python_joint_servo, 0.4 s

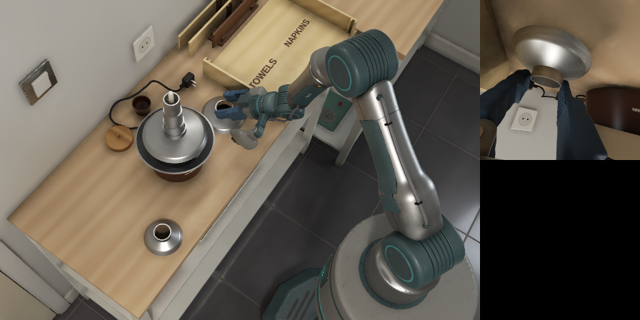R joints 30 48 113 124 37 -160, 641 -203 46, 75 16 -65, -20 98 0, 51. Torso joints 244. Base. Camera 242 504 1329, 19 -42 -89, -86 -51 6
arm.servo_j([0.517, 0.841, 1.974, 2.157, 0.650, -2.784])
arm.gripper.move(0.051)
torso.move(0.244)
base.move(0.000, 0.000, 0.000)

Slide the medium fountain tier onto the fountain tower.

arm.servo_j([0.513, 0.787, 1.994, 2.127, 0.629, -2.745])
arm.gripper.move(0.041)
